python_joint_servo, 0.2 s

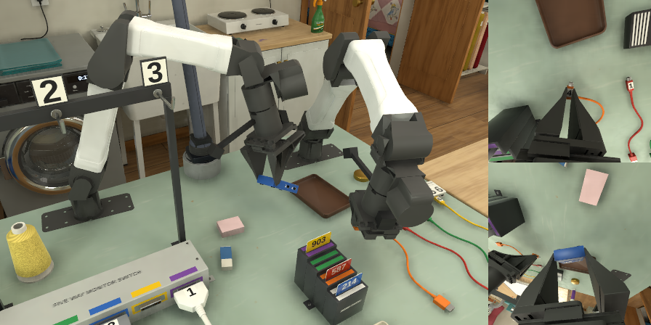R joints 68 20 82 60 95 -45, 254 60 120, 20 24 -95, -90 -34 -27, 50. L joints 15 33 81 75 87 -4, 380 207 50, -15 -1 -99, 32 95 -6, 10. Camera 856 -271 607, -76 35 -55, 41 91 1
right.servo_j([1.191, 0.355, 1.429, 1.054, 1.664, -0.777])
right.gripper.move(0.050)
left.servo_j([0.263, 0.570, 1.407, 1.308, 1.517, -0.067])
left.gripper.move(0.010)

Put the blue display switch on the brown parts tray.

right.servo_j([1.193, 0.354, 1.430, 1.053, 1.666, -0.777])
right.gripper.move(0.040)
left.servo_j([0.224, 0.380, 1.580, 1.230, 1.411, -0.008])
left.gripper.move(0.000)
